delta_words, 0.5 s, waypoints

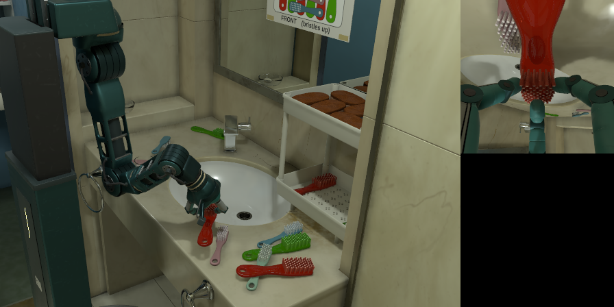R -43 758 1221, 10 79 60, -86 -24 45, 30, tips 0 -29 152, 25 15 152, -10 6 146. Base. Camera 855, 1 43 90, 100 -3 0

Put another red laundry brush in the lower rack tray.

R right 4 up 4 near 2 tipaway 0 close 14t500512496i484491494m499500499 B502500500
